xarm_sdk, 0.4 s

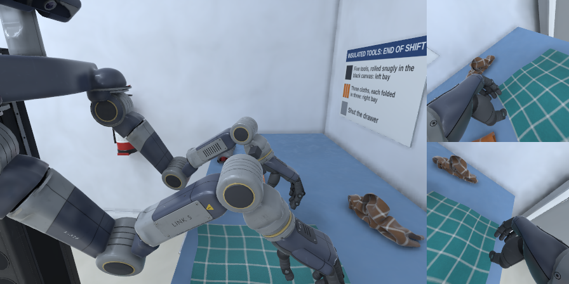R 583 -142 918, 1 10 -99, 100 -8 0, 34, tips 15 22 124, 21 71 125, 4 71 125, -13 71 122, -27 73 109. L 599 98 917, -1 -10 -99, -100 8 0, 34, tips 15 -23 124, 21 -71 125, 4 -71 126, -13 -72 122, -27 -74 109. Base. Camera 454 -475 1282, -8 95 -30, 100 7 -4
right.set_servo_cartesian([582.6, -141.6, 917.9, -180.0, -5.8, 85.1])
right.set_gripper_position(299)
right.move_thumb(14.5, 22.5, 124.0)
right.move_index(21.1, 71.1, 125.2)
right.move_middle(3.7, 71.3, 124.9)
right.move_ring(-12.8, 71.4, 121.7)
right.move_little(-27.2, 73.4, 109.3)
left.set_servo_cartesian([599.5, 97.7, 916.9, 179.9, -5.8, -94.5])
left.set_gripper_position(298)
left.move_thumb(14.8, -22.6, 124.3)
left.move_index(21.4, -71.3, 125.2)
left.move_middle(3.9, -71.3, 125.6)
left.move_ring(-12.8, -71.7, 121.6)
left.move_little(-27.4, -73.5, 109.4)
base.move(0.0, 0.0, 0.0)

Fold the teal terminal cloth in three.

right.set_servo_cartesian([582.5, -142.0, 888.5, -180.1, -5.9, 85.1])
right.set_gripper_position(301)
right.move_thumb(14.7, 22.5, 124.0)
right.move_index(21.1, 70.4, 125.1)
right.move_middle(3.7, 70.7, 124.9)
right.move_ring(-12.8, 70.5, 121.6)
right.move_little(-27.3, 73.1, 109.3)
left.set_servo_cartesian([599.6, 97.0, 887.0, 180.0, -5.8, -94.5])
left.set_gripper_position(300)
left.move_thumb(15.0, -23.0, 124.3)
left.move_index(21.4, -70.6, 125.1)
left.move_middle(3.9, -70.6, 125.6)
left.move_ring(-12.8, -71.0, 121.5)
left.move_little(-27.5, -73.0, 109.4)
base.move(0.0, 0.1, 0.0)
